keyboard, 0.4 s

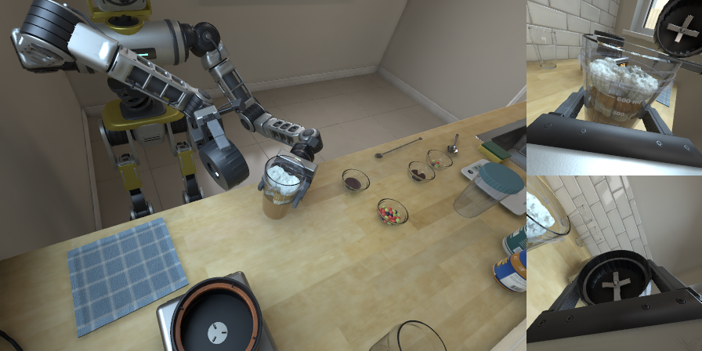R -24 393 383, 44 4 -90, -16 -98 -12, 105. L 102 519 417, -47 14 -87, -88 0 48, 86. Camera 633, 9 74 67, 99 -12 0

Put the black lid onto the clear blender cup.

R> a11 r15 w5 k16 e1 j22 x10 L> a69 f3 s2 e17 x10
